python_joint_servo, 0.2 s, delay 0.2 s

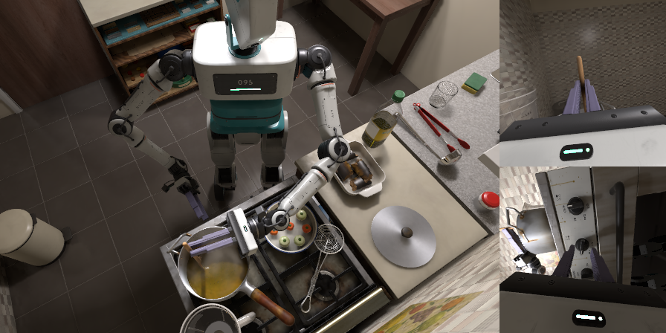R joints 31 52 -105 89 -97 -64 -101, 436 -185 795, 87 49 0, -15 26 -96, 40. L joints 67 12 -73 60 0 27 -114, 653 -148 1130, 36 -92 16, -93 -36 0, 11. Torso joints 399. Base. Camera 864 13 1978, -48 0 -88, 1 100 -1
right.servo_j([0.545, 0.901, -1.835, 1.556, -1.697, -1.114, -1.766])
right.gripper.move(0.040)
left.servo_j([1.166, 0.210, -1.278, 1.040, 0.000, 0.463, -1.985])
left.gripper.move(0.011)
torso.move(0.399)
base.move(0.000, 0.000, 0.000)

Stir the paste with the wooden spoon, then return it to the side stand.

left.servo_j([1.215, 0.124, -1.251, 0.759, -0.016, 0.585, -1.970])
left.gripper.move(0.000)
